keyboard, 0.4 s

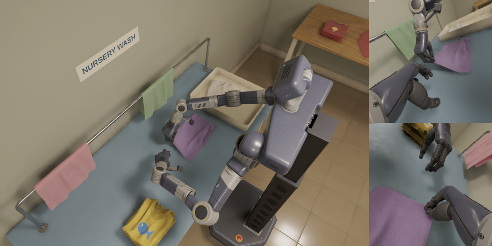R -40 1342 915, 6 100 7, -65 9 -75, 0, tips 15 42 125, 23 47 125, 7 52 126, -10 43 56, -22 41 51. L -58 1325 749, 15 95 27, 9 26 -96, 62, tips 15 -8 124, 24 -85 125, 6 -86 125, -10 -40 66, -21 -39 59. Base. Camera 2218, 2 79 61, 100 -3 0

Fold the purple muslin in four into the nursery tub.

R> a1 r41 s4
